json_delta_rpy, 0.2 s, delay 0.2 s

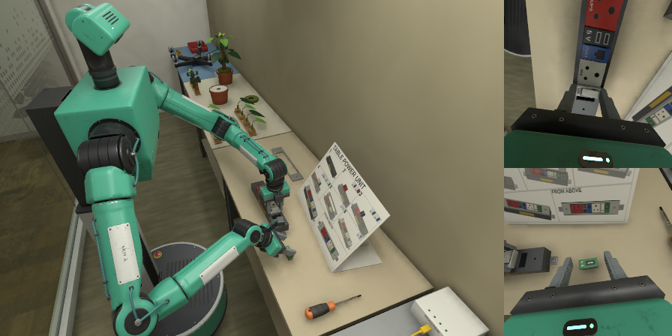R 555 -293 81, 69 17 -70, 24 -97 0, 60. L 553 -92 59, -1 0 -100, 99 17 -1, 43. Base. Camera 362 -911 942, 10 78 -62, 99 -16 -4

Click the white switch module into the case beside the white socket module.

{"left": {"position": {"x": -0.8, "y": 0.9, "z": -2.8}, "grip": 0.31}}
